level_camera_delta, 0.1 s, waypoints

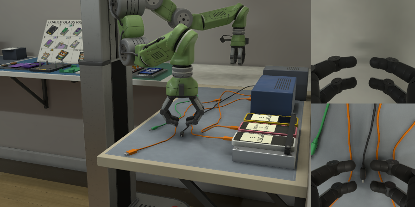R 73 371 1115, 0 100 1, 99 0 -12, 20, tips 19 -18 131, 18 18 131, -18 18 130, -18 -18 131. L 398 331 1913, 0 100 0, 37 0 93, 18, tips 18 16 130, 18 -17 130, -18 -17 130, -18 17 130. Base. Camera 1251, 0 26 96, 100 2 0

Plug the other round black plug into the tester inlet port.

R499500499499504501501t500500500i500500500m500500500r500500500 L500500500501500499501t500500500i500500500m500500500r500500500 B500500500
